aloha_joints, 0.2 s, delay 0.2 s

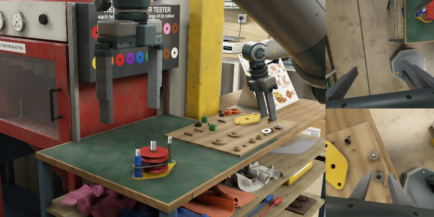R joints 90 66 -98 119 -95 102 -3, 455 -443 75, -18 -28 -94, -83 55 0, 46. L joints -10 116 23 125 118 -84 42, 408 417 283, 0 0 -100, 0 -100 0, 128. Torso joints 733. Base. Camera -68 985 474, 56 -79 -25, -81 -58 2
[-0.172, 2.025, 0.403, 2.187, 2.053, -1.474, 0.725, 1.00, 1.565, 1.160, -1.702, 2.082, -1.666, 1.785, -0.059, 0.36, 0.733, 0.000, 0.000, 0.000]

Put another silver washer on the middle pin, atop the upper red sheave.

[-0.173, 2.025, 0.403, 2.187, 2.053, -1.474, 0.725, 1.00, 1.533, 1.188, -1.697, 2.097, -1.701, 1.698, -0.128, 0.36, 0.733, 0.000, 0.000, 0.000]
